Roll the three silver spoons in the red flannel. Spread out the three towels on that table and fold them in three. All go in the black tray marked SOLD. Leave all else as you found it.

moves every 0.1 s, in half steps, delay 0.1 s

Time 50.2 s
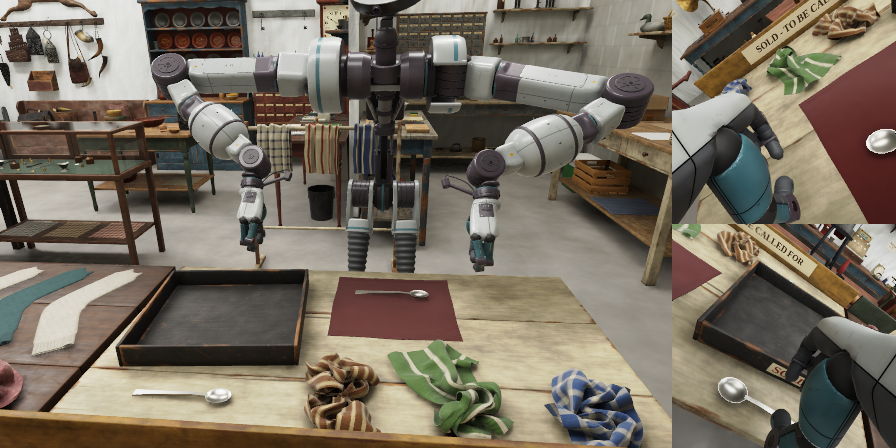C521 R441629541499600495488495401023t524525634i526583635m509554593e367518635 L586627505499600500511500599013t524465634i526418635m508446593e694534565

R498504501497500499500
Rt500502500
R500502500498500501500t500501500
R499504498t500501500
R499504498t500499500i500499500
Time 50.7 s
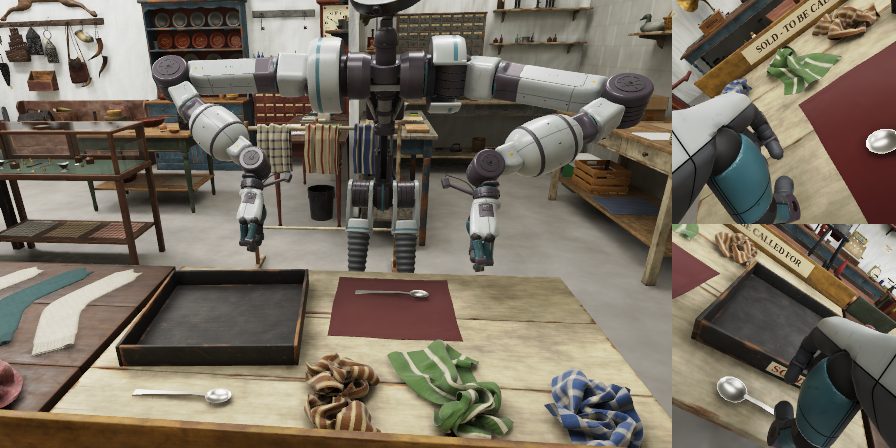C521 R440630542499600493488493401013t524534633i526581635m509554593e367519636 L586627505499600500511500599013t524465634i526418635m508446593e694534565

R497504499498502501500t501501499i501497499m500500498
R498504501t500501500i500499500m499500500
R499506503m500500501
R500504500t500502500i500502500
R500504500497500499500i500501500
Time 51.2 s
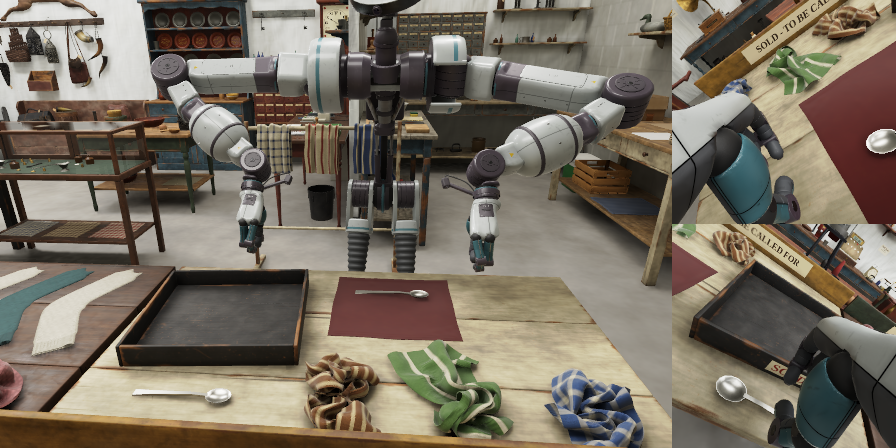C521 R440631542499600492487492401011t524535633i526579635m508554592e367518634 L586627505499600500511500599013t524465634i526418635m508446593e694534565

R500506500t500501500
R498506501
R500506500
R500508500
R502510499
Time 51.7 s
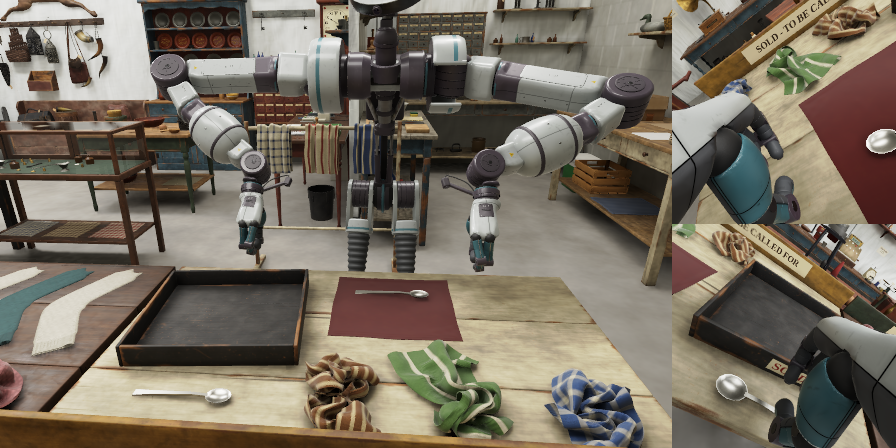C521 R440632541499600491487491401011t524536633i526580635m509554593e367518633 L586627505499600500511500599013t524465634i526418635m508446593e694534565

R499514498
R498518501
R498520501
R500522500
R500524500
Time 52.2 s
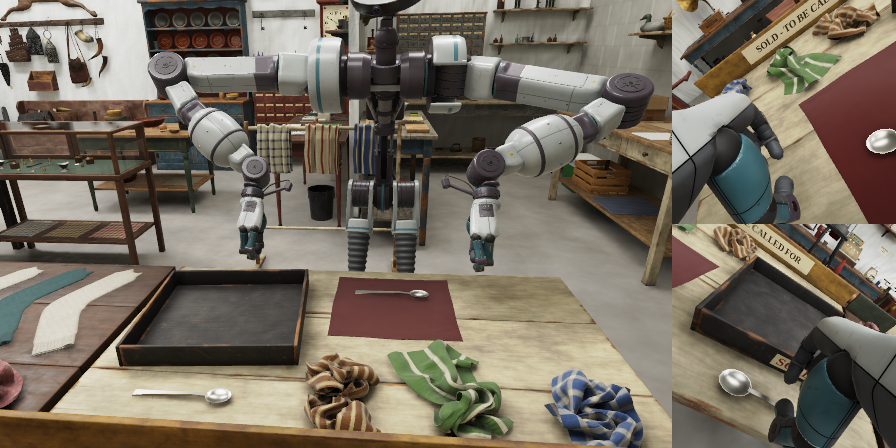C521 R440637541499600491487491401011t524536633i526580635m509554593e367517626 L586627505499600500511500599013t524465634i526418635m508446593e694534565

R502524499
R500522500
R500520500
R500518500
R500518500
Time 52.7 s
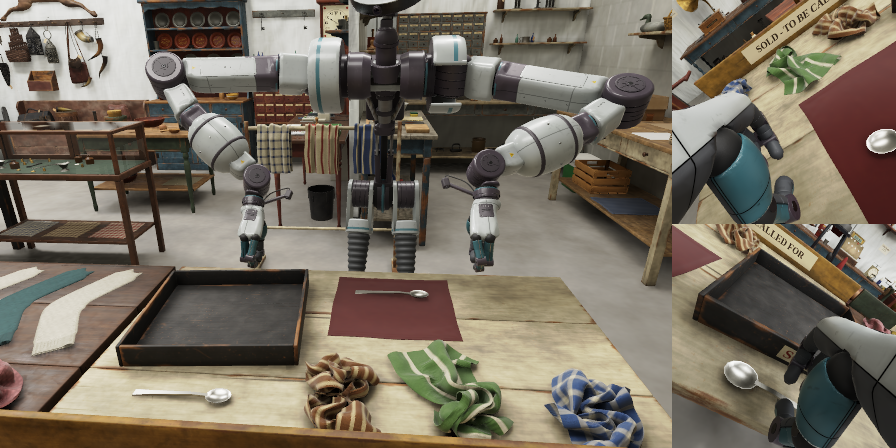C521 R440642541499600491487491401011t524536633i526580635m509554593e368517618 L586627505499600500511500599013t524465634i526418635m508446593e694534565

R500516500
R500512500
R500512500e504498480
R500512500e505492473
R500510500e508492470
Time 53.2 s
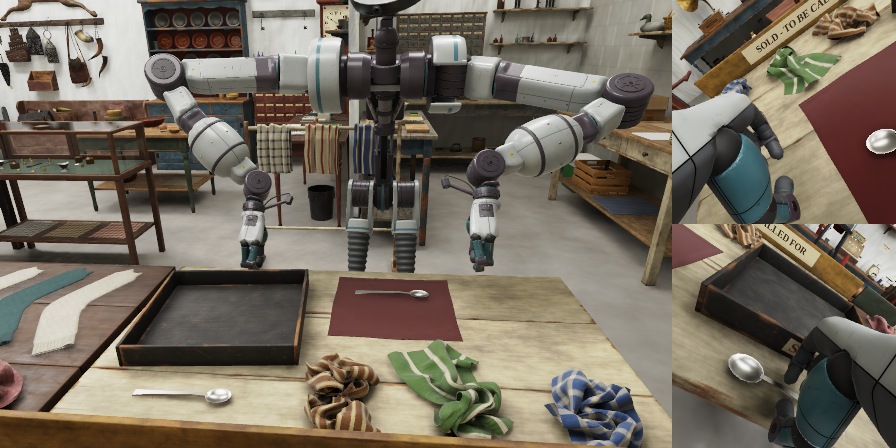C521 R440647541499600491487491401011t524536633i526580635m509554593e369517613 L586627505499600500511500599013t524465634i526418635m508446593e694534565

R500510500e507492472
R499508498
R499504498
hold
hold
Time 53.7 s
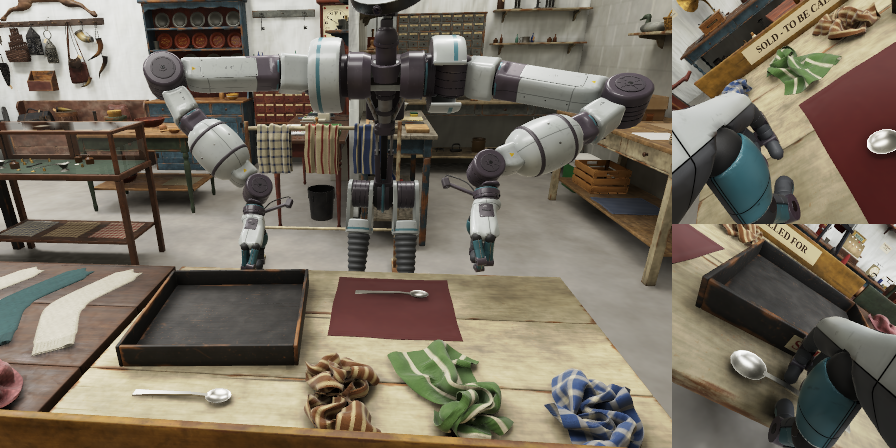C521 R440649541499600491487491401011t524536633i526580635m509554593e370516608 L586627505499600500511500599013t524465634i526418635m508446593e694534565

hold
R500502500503500501500t500502500i500497500
R499504498504500500500t500504500i500495500
R499504498504500500500
R499504498504500500500i500495500
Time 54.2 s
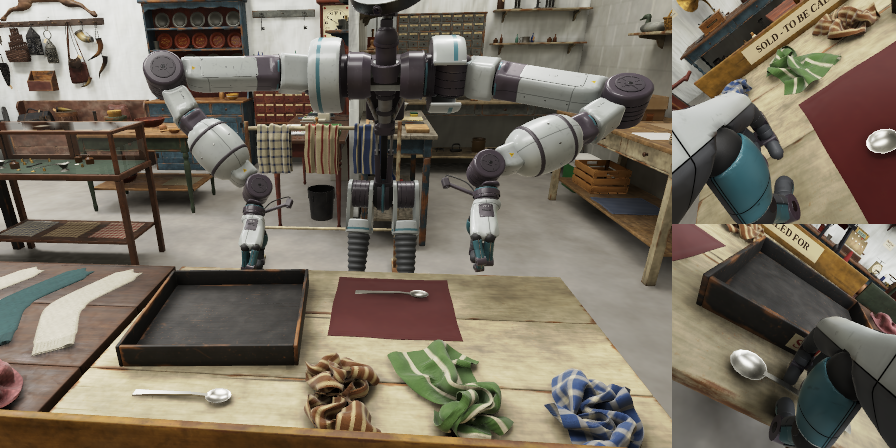C521 R440649541499600493487493401007t524539633i526577635m509554593e371515607 L586627505499600500511500599013t524465634i526418635m508446593e694534565

Rt500502501i501495501
hold
Rt500503500i500496500
Rt500504500i500495500
Rt500504500i500495500
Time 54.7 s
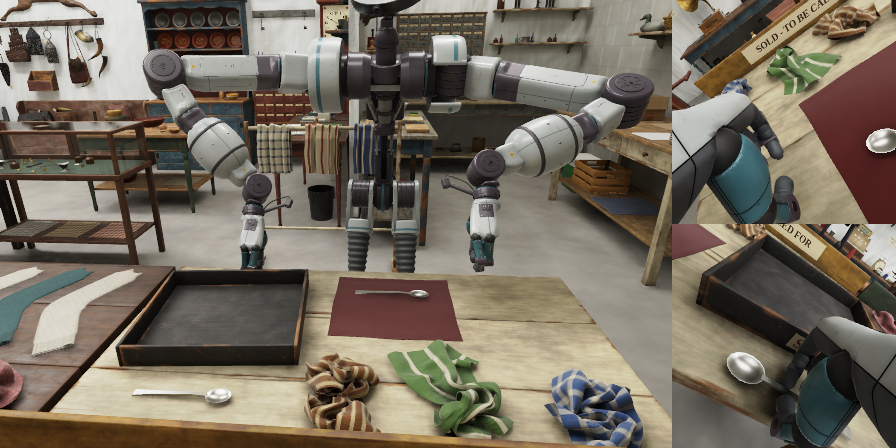C521 R440649541499600495487495401000t524542633i527571635m509554593e371515605 L586627505499600500511500599013t524465634i526418635m508446593e694534565

Rt500500501i500499500
Rt500501499m500500499
Rt500502498i500498498m500499496
hold
Rt501503499m500500496 L500500500
Ri500497500m500500496
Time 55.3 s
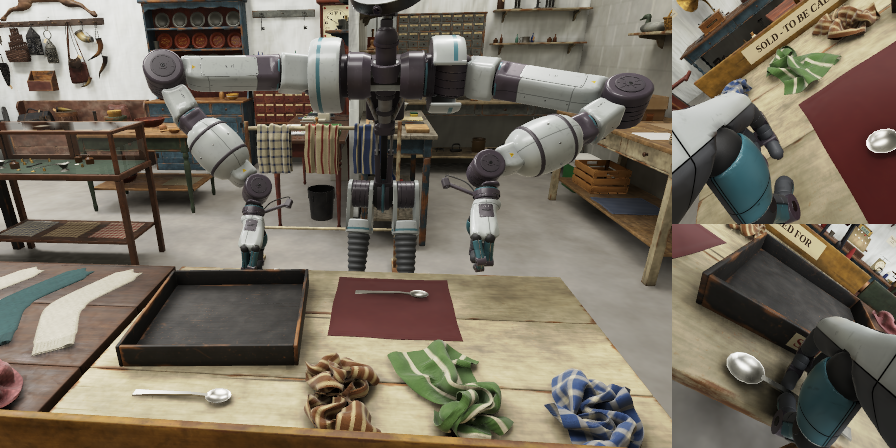C521 R440650541499600495487495401000t524543632i527569634m509553590e371515605 L586627505499600500511500599013t524465634i526418635m508446593e694534565

hold
Rm500500496
hold
Rm500500496
hold
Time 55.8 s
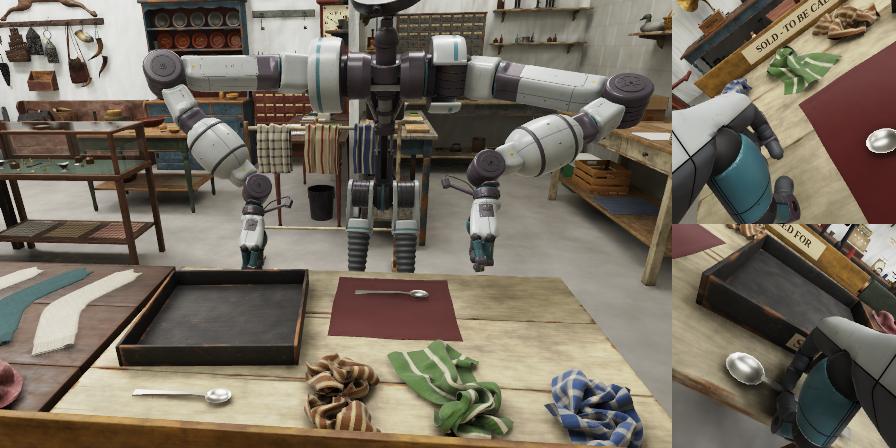C521 R440649541499600495487495401000t524543632i527568635m509554584e371515605 L586627505499600500511500599013t524465634i526418635m508446593e694534565

hold
Rm500501498
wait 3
R501496502
R501488502
R500482500
